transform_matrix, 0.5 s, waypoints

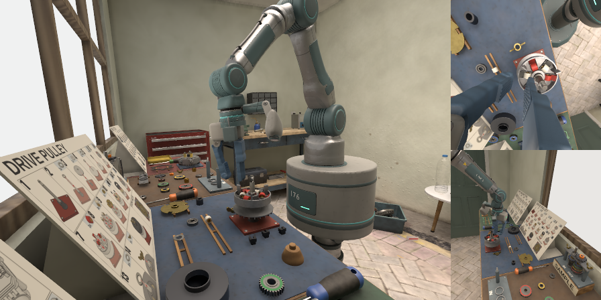R 505 113 135, -6 5 -100, -71 70 7, 24. Base. Camera 789 606 300, -44 -88 -16, -89 46 -5
matrix: -0.700 -0.711 -0.058 0.505 -0.714 0.699 0.048 0.113 0.006 0.075 -0.997 0.135; gripper: 0.024
base: 0.000 0.000 0.000

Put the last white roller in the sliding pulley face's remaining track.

matrix: -0.999 0.035 -0.011 0.542 0.034 0.997 0.067 0.090 0.014 0.067 -0.998 0.122
